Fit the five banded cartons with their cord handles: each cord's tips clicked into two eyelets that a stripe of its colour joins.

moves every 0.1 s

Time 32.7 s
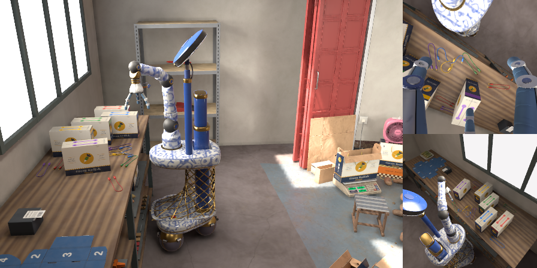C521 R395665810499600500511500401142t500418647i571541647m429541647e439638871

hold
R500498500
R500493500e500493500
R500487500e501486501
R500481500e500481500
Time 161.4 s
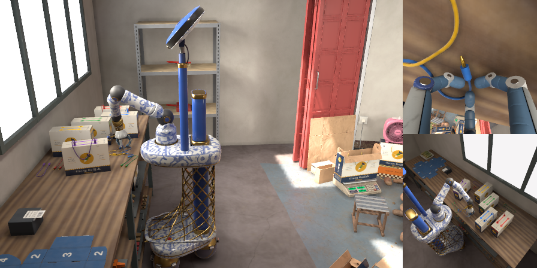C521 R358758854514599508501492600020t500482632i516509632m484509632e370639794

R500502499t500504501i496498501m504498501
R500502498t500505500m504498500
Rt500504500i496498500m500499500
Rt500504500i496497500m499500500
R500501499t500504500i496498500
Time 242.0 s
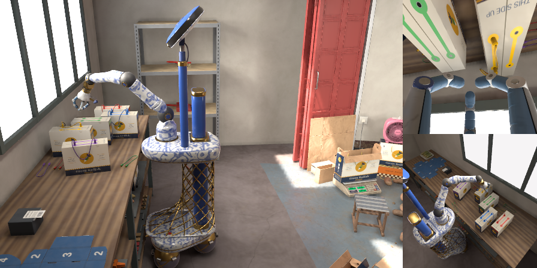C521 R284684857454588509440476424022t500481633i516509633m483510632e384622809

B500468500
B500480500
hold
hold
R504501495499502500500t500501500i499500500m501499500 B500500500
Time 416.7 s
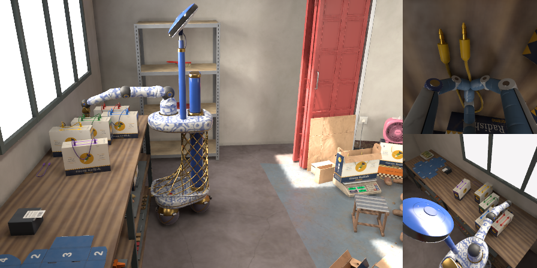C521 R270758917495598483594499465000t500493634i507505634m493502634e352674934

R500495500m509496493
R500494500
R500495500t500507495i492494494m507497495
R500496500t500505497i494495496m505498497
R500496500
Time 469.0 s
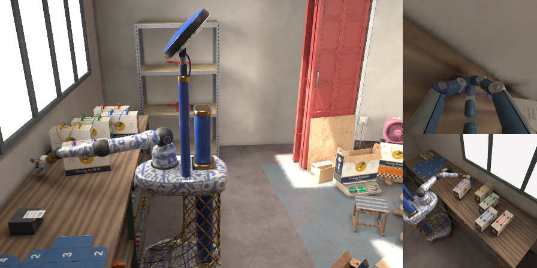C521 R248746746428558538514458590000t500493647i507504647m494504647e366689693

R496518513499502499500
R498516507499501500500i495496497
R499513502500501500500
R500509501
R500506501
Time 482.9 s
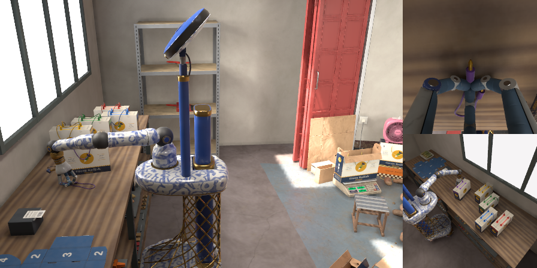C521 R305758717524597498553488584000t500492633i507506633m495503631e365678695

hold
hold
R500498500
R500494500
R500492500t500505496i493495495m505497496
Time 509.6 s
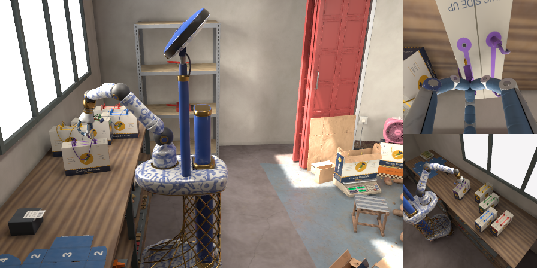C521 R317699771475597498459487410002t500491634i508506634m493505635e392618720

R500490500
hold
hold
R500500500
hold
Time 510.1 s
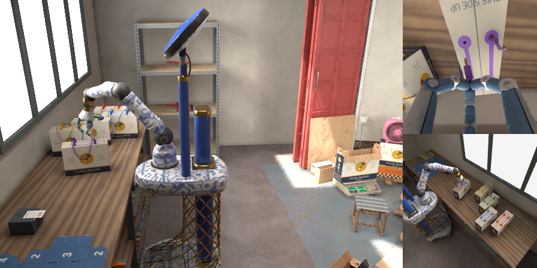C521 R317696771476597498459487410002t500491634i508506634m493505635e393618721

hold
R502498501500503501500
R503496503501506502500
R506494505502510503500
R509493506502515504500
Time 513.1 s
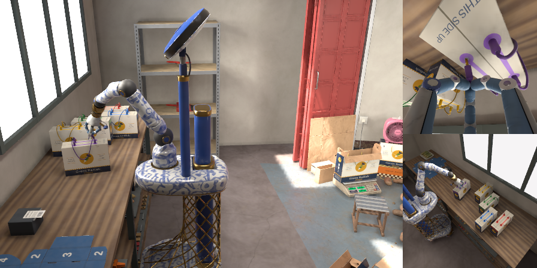C521 R325701776461590518423478440002t500491633i508506633m493505634e403612713

R508499500
R508499500e505497498
R507500499t500504498e504498497
R506500499
Ri495496497
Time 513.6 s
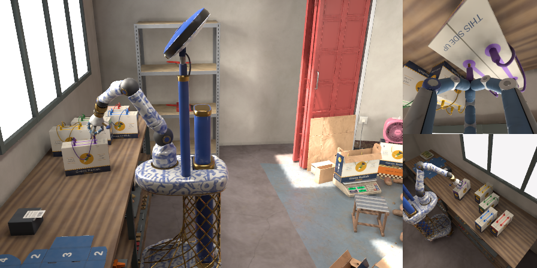C521 R329700776461590518423478440002t500491633i508506633m493505634e406610712

Rt500505497i494496496m507495495
Rt500504498i496496497m505496496
hold
Rt500505497i495496496m506496495
R500503500t500507496i492494494m509494493
R500507500t500508495i491494493m510493491
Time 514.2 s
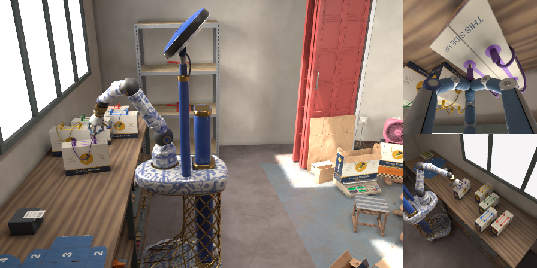C521 R329701776461590518423478440002t500492633i508506633m493505634e406610712

R500511500i490493492m511493491
R500513500t500509494i488492491m513492489
R500513500t500511492i487491489m514491487
R499512500t500512491i485490488m516490485
Rt500513491i485489488m517489484
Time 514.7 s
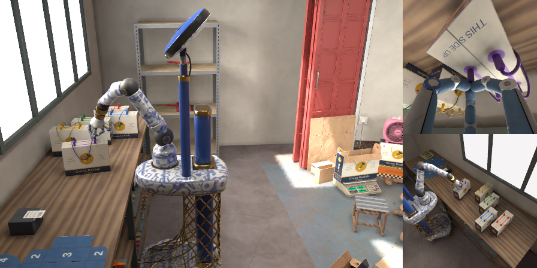C521 R329704776460590518423478441001t500492632i506506631m493505634e405611713

Rt500514490i484488487m519488482
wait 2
R500508499
hold
R500507499t500513491i486489489m518488483
R500504499500500500500t500505497i494494498m509493493
R499501499t500483510i514505511m488505507
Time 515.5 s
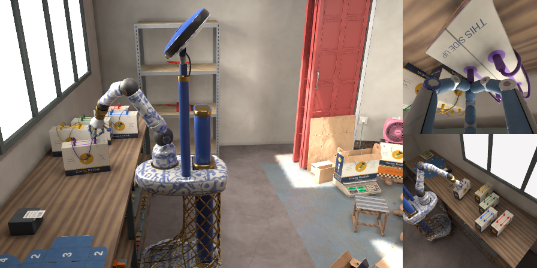C521 R329704776460590518423478441000t500492633i506506631m493505634e405611713

R499501500t500470512i527513513m472515511
R499501500t500468511i532516513m467518511
R500499500t500477505i526514508m477513507
R501495500t500491501i512507503m490506502
R500489500i504502501
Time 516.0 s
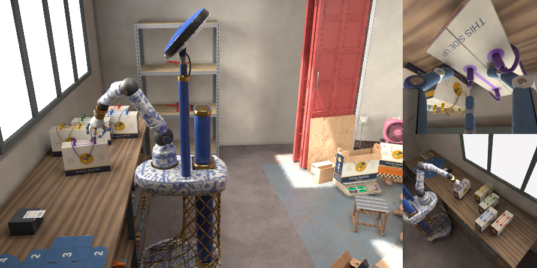C521 R329703776460590518423478440070t500458645i538522646m463521646e405610713

R500483500
R501477500t500499500
R500473500e508497495
R501474500
R503476498500500499500
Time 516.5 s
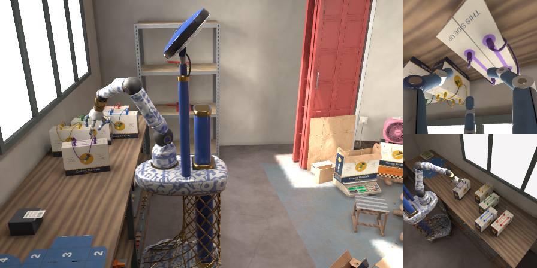C521 R329690776460590518423478440070t500457645i538522646m463522646e410608712

R509476497499500497500
R515475494497500495500
R522479490496500492500
R529484487496500489500e515495497
R535489484495500488500e516495497
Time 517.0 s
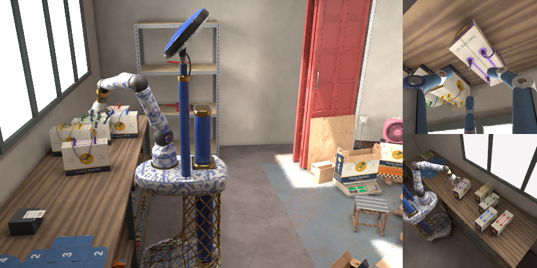C521 R341679771473595513420485442070t500457645i538522646m463522646e418605711

R539493482493500486500e517495499
R540495482493500486500e516495501
R538496483494500486500e515496500
R532496485495499488500e510498498
R525497488496499491500
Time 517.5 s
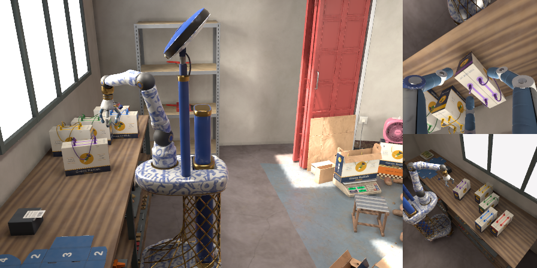C521 R361676762494600503418497442070t500457645i538522646m463522646e427603711

R518498491497500493500
R512499494498500495500
R506500498498500497500
R502500500499500499500
R500500500
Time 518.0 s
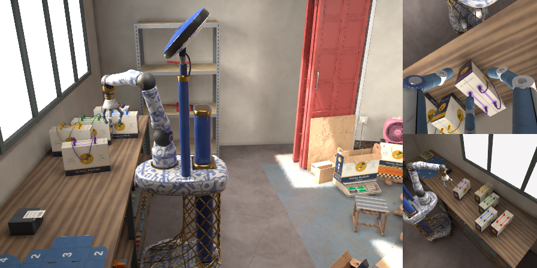C521 R365675760500600500418500443070t500457645i538522646m463522646e429602710

hold
hold
hold
hold
hold
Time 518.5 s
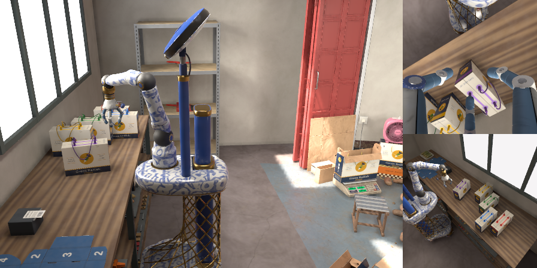C521 R365675759500600500418500443070t500457645i538522646m463522646e429602710

hold
hold
hold
hold
hold
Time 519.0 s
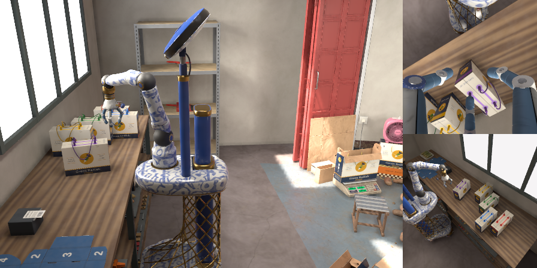C521 R365675759500600500418500443070t500457645i538522646m463522646e429602710

done
